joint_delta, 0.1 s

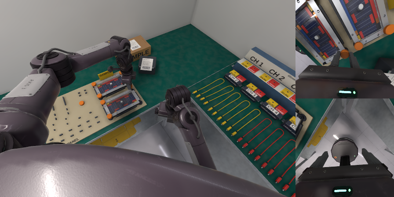R joints 0 0 -33 114 0 -114 33, 374 -34 142, 0 0 -100, 0 -100 0, 110. L joints 70 28 -86 53 -74 -10 31, 583 231 69, 0 0 -100, 99 14 0, 29. Torso joints 825. Camera 124 15 721, 51 11 -85, 21 -98 0

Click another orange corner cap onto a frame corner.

L498478505475499496530494
